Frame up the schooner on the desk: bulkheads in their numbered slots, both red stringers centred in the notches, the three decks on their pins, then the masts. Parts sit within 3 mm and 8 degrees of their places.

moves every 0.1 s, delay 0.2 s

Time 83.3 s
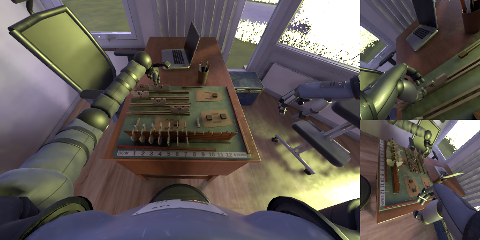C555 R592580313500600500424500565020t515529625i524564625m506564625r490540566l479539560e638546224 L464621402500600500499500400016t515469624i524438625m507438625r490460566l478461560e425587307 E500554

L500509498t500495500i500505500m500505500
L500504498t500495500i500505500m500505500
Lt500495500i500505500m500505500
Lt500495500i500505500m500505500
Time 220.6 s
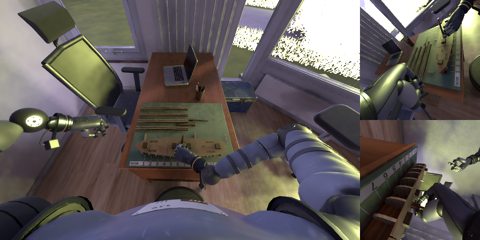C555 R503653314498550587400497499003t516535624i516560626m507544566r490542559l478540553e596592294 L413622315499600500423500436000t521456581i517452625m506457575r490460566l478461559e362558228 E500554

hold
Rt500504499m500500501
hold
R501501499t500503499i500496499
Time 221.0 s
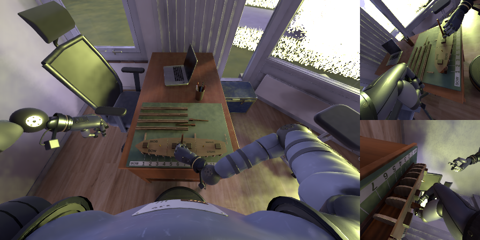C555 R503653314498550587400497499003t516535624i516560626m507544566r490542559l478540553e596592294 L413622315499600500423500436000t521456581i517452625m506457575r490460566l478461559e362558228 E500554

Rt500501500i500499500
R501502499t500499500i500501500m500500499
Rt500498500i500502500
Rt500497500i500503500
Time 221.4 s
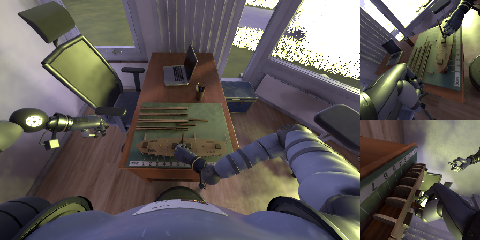C555 R503653314498550587400497499004t516534625i516561626m507544567r490542559l478540553e596592294 L413622315499600500423500436000t521456581i517452625m506457575r490460566l478461559e362558228 E500554

Rt500496500i499504500
R500500498t500493500i500507500m500499503r500499503l500499502
R501495491t499494500m500498504r500499505l501498503
R503490484498501500500t499499500i500500499m500498504e502497501
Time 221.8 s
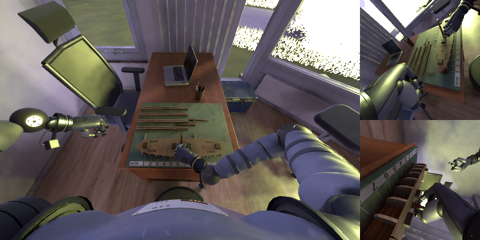C555 R503654314498550587400497499009t516530625i515564626m507544566r490542559l478540553e596592294 L413622315499600500423499436000t521456581i517452625m506457575r490460566l478461559e362558228 E500554

R510488483489505500500m499501505r500499503l501499502e507489503
R516488487481509500500m499500502r500500502l500500502e513481503
R520489492477510500500m500500502r500500502e518475502
R521491496475511501500m500501502e521471502
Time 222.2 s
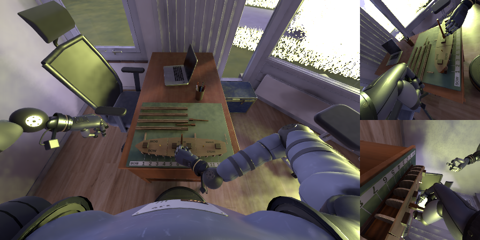C555 R506649309502559581400497505012t515528624i515566625m506543572r490541564l479538557e600589295 L413622315499600500423500436000t521456581i517452625m506457575r490460566l478461559e362557228 E500554

R521493500475512503500m500501502l500500501e520469501
R519494504476513504500
R516495513478516505500l500501501
R512497521479518506500
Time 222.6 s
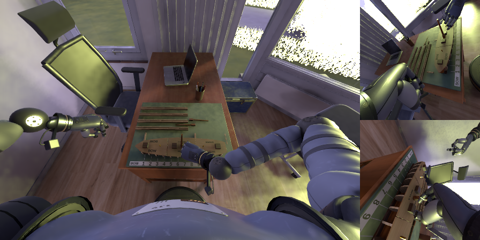C555 R515647307511584553402499522011t515528624i515566625m506543574r490541566l478538558e608577294 L413622315499600500423499436000t521456581i517452625m506457575r490460566l478461559e362558228 E500554

R507499531482520507500r500499500
R504500538484522508500
R504501541486522509500e497490506
R504502541487522510500e495491507
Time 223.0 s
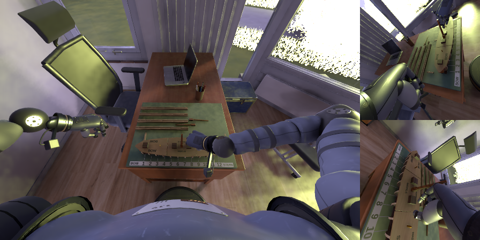C555 R519646317513596523412500548011t515528624i515566625m506543574r490540566l478539559e610570294 L413622315499600500423500436000t521456581i517452625m506457575r490460566l478461559e362558228 E500554

R504502541488522511500
R504502541489523512500
R505503540490523513500
R505503540491522514500
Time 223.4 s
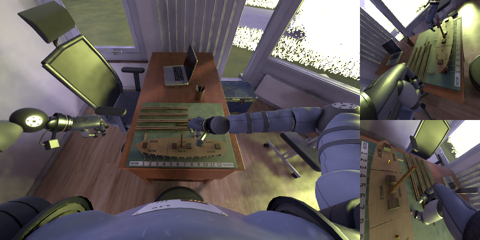C555 R520646335501600501433500575011t515528624i515566625m506543574r490540566l478539559e609569296 L413622315499600500423500436000t521456581i517452625m506457575r490460566l478461559e362558228 E500554

R506503539493522514500
R506503538494522515500e492510503
R505503538495522516500e491512503
R505503538497523516500e489516503
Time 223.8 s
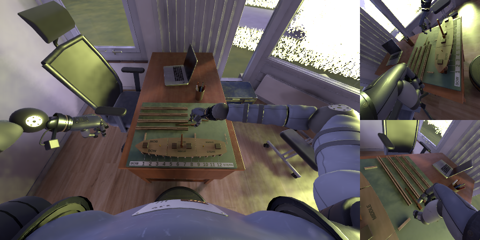C555 R521647352479597490462501592011t515528624i515566625m506543574r490540566l478539559e608572296 L413622315499600500423500436000t521456581i517452625m506457575r490460566l478461559e362558228 E500554

R505506537498523516500
R505511535499521515500
R504524524500515511500
R502534513501509507500
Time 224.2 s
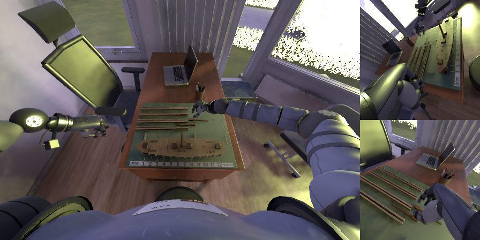C555 R522650371451587498498501600011t515528624i515566625m506543574r490540566l478539559e604581296 L413622315499600500423499436000t521456581i517452625m506457575r490460566l478461559e362558228 E500554

R500538505501505503500
R500536500
R500528498
R501518497
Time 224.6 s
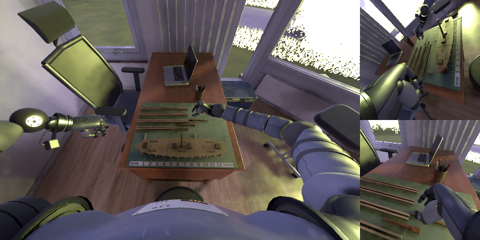C555 R522664376446584503507501600011t515528624i515566625m506543574r490540566l478539559e597592294 L413622315499600500423499436000t521456581i517452625m506457575r490460566l478461559e362558228 E500554

R500509498
hold
R500500498
hold
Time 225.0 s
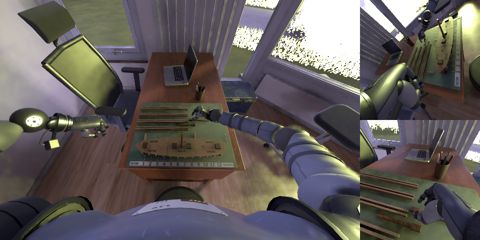C555 R523669376446584503507501600011t515528624i515566625m506543574r490540566l478539559e595594293 L413622315499600500423500436000t521456581i517452625m506457575r490460566l478461559e362558228 E500554

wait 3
R500500497
hold
hold
R500500497
hold
hold
R499510497
R499518497500499500500t500504500i500497500
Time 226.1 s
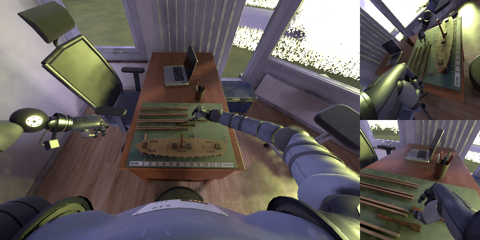C555 R523669376446584503507501600011t515528624i515566625m506543574r490540566l478539559e596595293 L413622315499600500423499436000t521456581i517452625m506457575r490460566l478461559e362558228 E500554

R499519496t500505500i500496500
R499514497t500505500
R500508497t500505500i500496500
R500502498t500504500i500496500 L501500498
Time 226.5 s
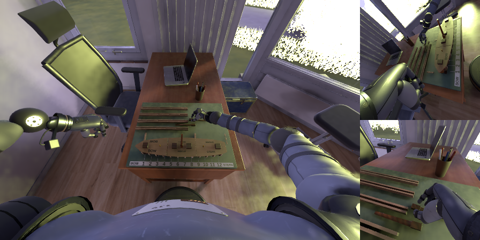C555 R522676375446584503506501600005t515533624i516563625m506543574r490540566l478539559e592598293 L413622315499600500423499436000t521456581i517452625m506457575r490460566l478461559e362558228 E500554

Rt499505500i500496500
Rt500504499i501497499
Rt500511496i501491497m500500498r500501498l501500498
Rt501517493i503485494m500500497r500500497
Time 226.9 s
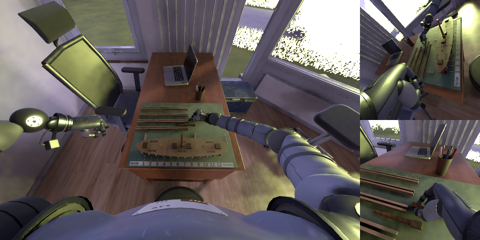C555 R522676376446584503506501600003t516535625i515561626m506543574r490540566l478539559e592598293 L413622315499600500423500436000t521456581i517452625m506457575r490460566l478461559e362558228 E500554

Rt500514494i502487495m500500497r500500497l501500497
Rt500508497i501492497m500500497r500500497
Rt499506498i500494498m500500497r500500497l500500498
Rm500500497r500500497l500500498
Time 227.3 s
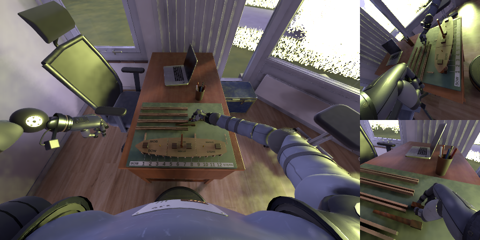C555 R522677375446584503506501600000t516536624i516560625m506544571r490540563l479539557e592598293 L413622315499600500423500436000t521456581i517452625m506457575r490460566l478461559e362558228 E500554

Rt500506498m500500497r500500497l500501498
Rm500500497l500501498
R500499497
R500490497m500500497r499501498l500501498e501492506
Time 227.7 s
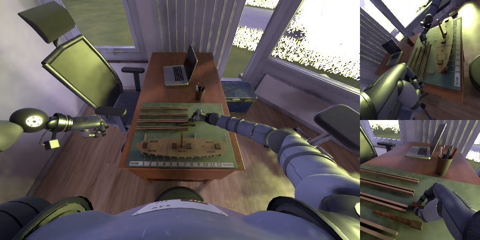C555 R522677375446584503506501600002t516536624i516560625m506544567r491540559l479540554e592598293 L413622315499600500423500436000t521456581i517452625m506457575r490460566l478461559e362558228 E500554

R500479497e507485507
R500467493500495496500
R500462486500490491500t500507498i501493498m500501499r500502499
R501470480501486487500t501509497i502491497
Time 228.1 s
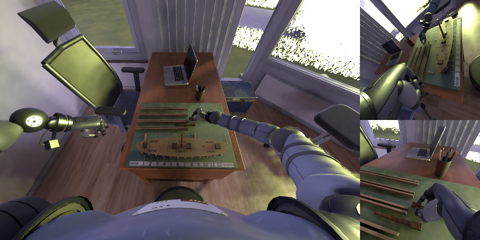C555 R523670375447585502506501600002t515536624i516560625m507544564r490541557l478541552e596592294 L413622315499600500423499436000t521456581i517452625m506457575r490460566l478461559e362558228 E500554

R501484476501483484500t501511497i502489497m500501499
R502491474502481482500t501512496i502488496r500501499
R501492474504481482500t502514495i502486495l500501499
R501493474505481482500t501515495i502485494
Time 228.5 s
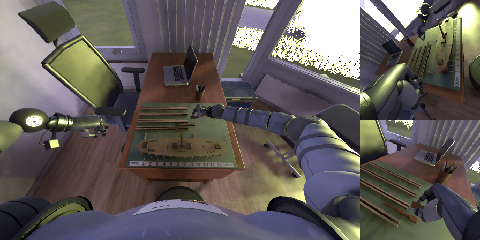C555 R524659367466594495484500599002t515536624i516560625m507545563r490543557l478541552e602579298 L413622315499600500423500436000t521456581i517452625m506457575r490460566l478461559e362558228 E500554

R502493474506481483500
R502493473507481484500e501484505
R502494472508481484500t502516495e501486504
R502494473510482485500e501490502
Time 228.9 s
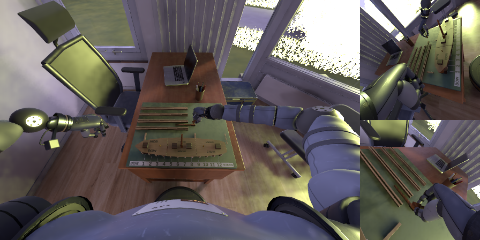C555 R526656355496600499453499588002t515536624i516559625m507545563r490543556l478542551e604572299 L413622315499600500423499436000t521456581i517452625m506457575r490460566l478461559e362558228 E500554

R502494473511482486500
R503494472512481486500t502513496i502488496
R503494472512481487500t501507498i501493498
R503495472513482488500t501506498i501494498
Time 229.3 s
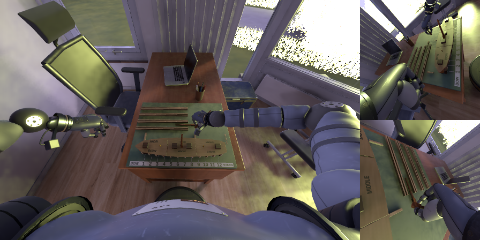C555 R527653346514598514433499574001t515536624i516560625m507545563r490543556l478542551e607569298 L413622315499600500423500436000t521456581i517452625m506457575r490460566l478461559e362558228 E500554

R504495472514482489500
R505495472515482490500i501494498
R505496472516482491500r500500501l501499501e511503490
R506496472517482493500e512504487
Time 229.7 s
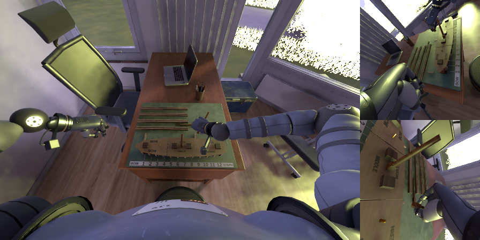C555 R529650334523587543413499550002t516536624i516560625m507545563r490543556l478542551e611570294 L413622315500600500423500436000t521456581i517452625m506457575r490460566l478461559e362558228 E500554

R506496472517481494500
R506496472517482495500t501507498i501493498
R506496473517482496500
R505496476516484498500e520508471
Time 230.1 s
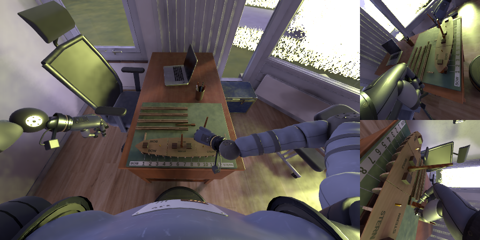C555 R531647325517573566404498527002t516536624i516560625m507545563r490543557l479541552e618573286 L413622315500600500423500436000t521456581i517452625m506457575r490460566l478461559e362558228 E500554

R505497480514486499500t500509497i501491497r500500499e516507472
R504498485510490499500t501511497i502489497l500501499
R503499490507493500500t501509497i502491497
R501503495t501506498i501494498
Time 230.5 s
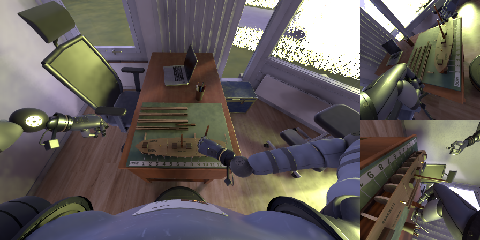C555 R532645316503557582400498505002t516536624i516560625m507545563r490543556l479541552e625575275 L413622315500600500423500436000t521456581i517452625m506457575r490460566l478461559e362558228 E500554

R501506498501499500500
R500506500l500499501
R500505500
R500503499
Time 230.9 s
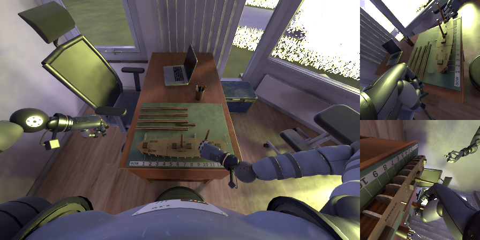C555 R533646314499553585400498500002t516536624i516560625m507545563r490543556l478542551e626576273 L413622315499600500423500436000t521456581i517452625m506457575r490460566l478461559e362558228 E500554

hold
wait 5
R501501500
hold
hold
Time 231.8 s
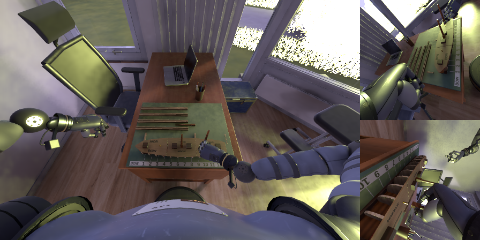C555 R533646314499553585400498500002t516536624i516560625m507545563r490543556l478541552e625577273 L413622315499600500423499436000t521456581i517452625m506457575r490460566l478461559e362558228 E500554

hold
R501505499504500500500
R501509499507500499500t500505499i500495499m500500501r500500501
R501510499505500499500m500499502l501500501
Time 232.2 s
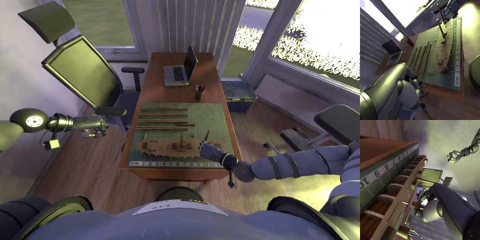C555 R533648315499550587400498500002t516536624i516560625m507545563r490543556l478541552e625578273 L413622315499600500423500436000t521456581i517452625m506457575r490460566l478461559e362558228 E500554

R501509499502500500500t500504499r500499502
R501509499m500500502
R500510498t501504499l500500501
R500510499t502505498i501494498
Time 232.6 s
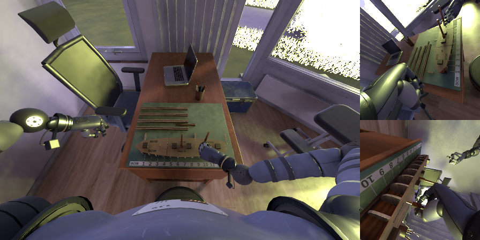C555 R533651315499547588400499500002t515536624i515561625m507544565r490542558l479541553e624581273 L413622315499600500423500436000t521456581i517452625m506457575r490460566l478461559e362558228 E500554

R501509499t502506498i501493498
Rt502505499i501495499
Rt502506498i501494498m500500499l501500499
Rt502507498i501492498r499501499
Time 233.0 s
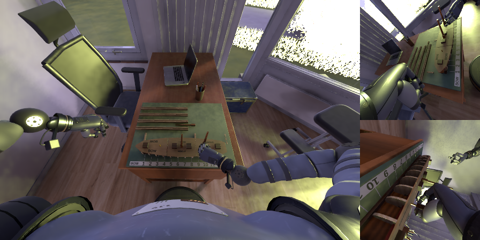C555 R533653315499547588400499500002t515535624i516561625m507545566r490542558l478541553e623583273 L413622315499600500423500436000t521456581i517452625m506457575r490460566l478461559e362558228 E500554

Rt502509497i501491497m500500498r499501498l500500498
Rt503510497i502490497
hold
hold
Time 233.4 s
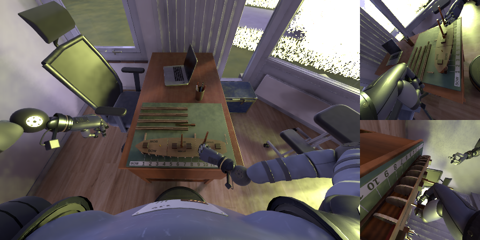C555 R533653315499547588400499500002t515536624i516560625m507545564r490543557l478541551e623583273 L413622315499600500423500436000t521456581i517452625m506457575r490460566l478461559e362558228 E500554

R501499499l500501500
R501496499m500501499
R500494499t502508498i501492497r500501499
R500495499t501505499i500495499l501500500
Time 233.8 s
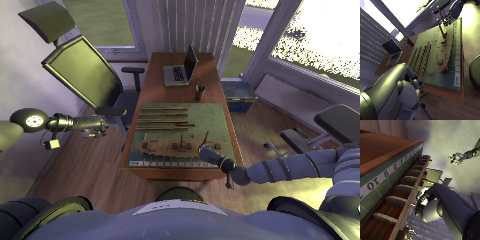C555 R533653315499547588400499500002t516536624i516560625m507545563r489543556l478542551e623582273 L413622315499600500423499436000t521456581i517452625m506457575r490460566l478461559e362558228 E500554

R501497499t500504499i500497499m500499502r500500501l501499501
R501499499m500499503r500499502l501499502
Rt500504499r500499502
Rm500500502r500499502
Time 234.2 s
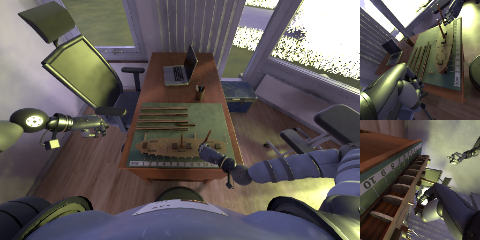C555 R533651315500547588400499500003t516535624i516561625m507544565r490543558l478541552e624581272 L413622315499600500423500436000t521456581i517452625m506457575r490460566l478461559e362558228 E500554

hold
hold
R499503497502501498500
R498506496503502496500e491507510
R499508497
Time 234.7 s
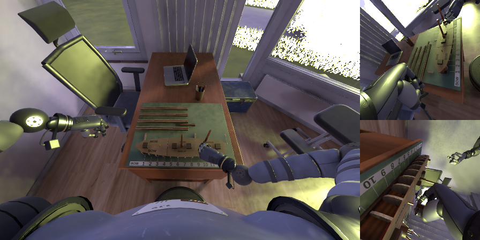C555 R533651315500546589400500501003t516535624i516561625m507544566r490542559l478541553e623582273 L413622315499600500423500436000t521456581i517452625m506457575r490460566l478461559e362558228 E500554

R500509499
R501510498
R500510498
R500509499
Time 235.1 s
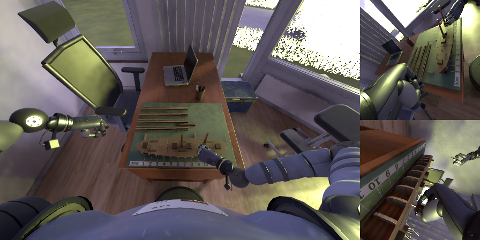C555 R533654314503545589400502502003t516535624i516561625m507544566r490542559l478541553e621584274 L413622315499600500423499436000t521456581i517452625m506457575r490460566l478461559e362558228 E500554

R500508499t501505499i500495499l501499501
R500505499t501504499i500496499
hold
Rt501507498i500496499
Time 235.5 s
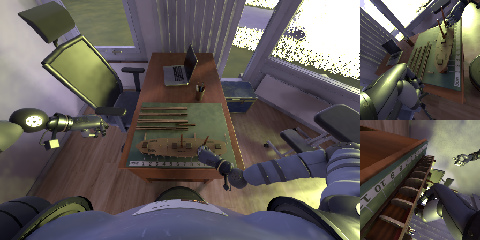C555 R532657314503545589400502502003t515534625i516560625m507544566r490542559l479540554e620586274 L413622315499600500423500436000t521456581i517452625m506457575r490460566l478461559e362558228 E500554

Rt502508498i501495499m500500499r500500499l500501499
Rt502509497i501493498r500501498
Rt502510497i501492497m500500498l500501498
Rt502511497i502491497m500500498r500501498
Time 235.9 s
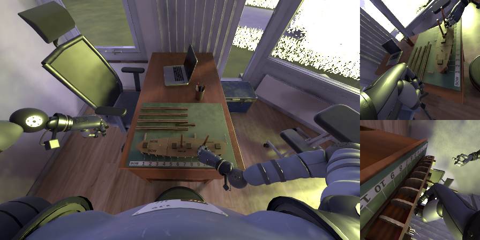C555 R532657314503545589400502502003t515535624i516560625m507544565r490542558l478541553e620586275 L413622315499600500423500436000t521456581i517452625m506457575r490460566l478461559e362558228 E500554

hold
hold
Ri501491497r500500499l500501499 Lt499500507i499492502
Lt498508529i498473504
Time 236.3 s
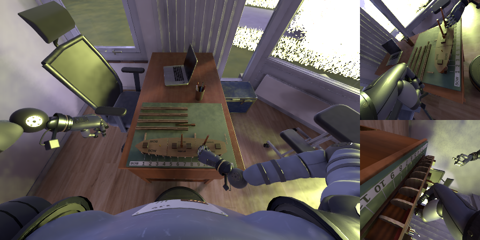C555 R532657314503545589400502502002t516535624i516560625m507544564r490543557l478541552e620586275 L413622315499600500423500436000t521456581i517452625m506457575r490460566l478461559e362558228 E500554

Lt495533542i498456502
Lt495551533i499453497l501500500
Lt496545514
Lt498527500i500485496
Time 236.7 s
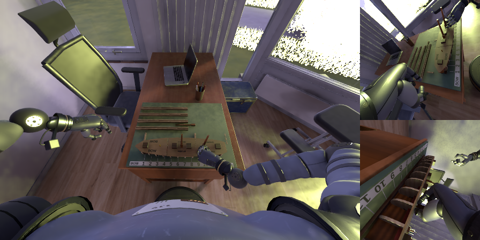C555 R532657314503545589400502502002t515535624i516560625m507544564r490543556l478542551e620586275 L413622315499600500423500436036t517484623i515409628m506457575r490460566l478461559e362558228 E500554

Lt499511498
Lt500505499
hold
Rt501508498i501494498 L502501500t500491501i500505501
R500503499t500502499i500498499 L510503503499498499500t500484502i500512502
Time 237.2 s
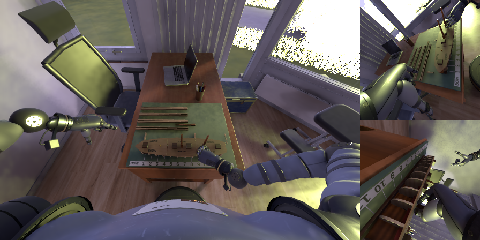C555 R532657314503545589400502502002t515535624i516560625m507544564r490543556l478542551e620586275 L413622315499600500423500436071t515512623i515394624m506457575r490460566l478461559e362558228 E500554

Rt500499500i500501500 L520507508498495498500t500485501i500512501
Rt500498500i500503500 L534512515496492497500t500489500i500513500
R501503499t501497500i500504500e499500502 L544515521495490495500t500490500i500512500e504485562
Rt501495500i500506501m500500501e498499504 L551517523495489494500t500488500i500512500e510493567
